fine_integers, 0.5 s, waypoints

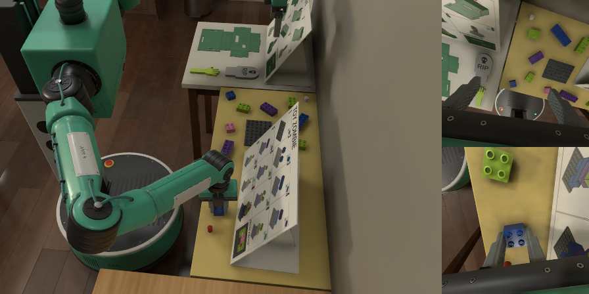R 474 -377 20, 1 0 -100, 100 2 1, 31. L 666 171 324, 0 0 -100, 0 -100 0, 110. Camera 486 -1036 1061, 0 66 -75, 100 0 0
47387,-37733,2034,21954,22322,99,3063,66563,17073,32404,-31402,0,34,11000

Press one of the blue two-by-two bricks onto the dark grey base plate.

47788,-32963,5561,22212,22177,32,23,66581,17075,32392,-31410,0,18,11000
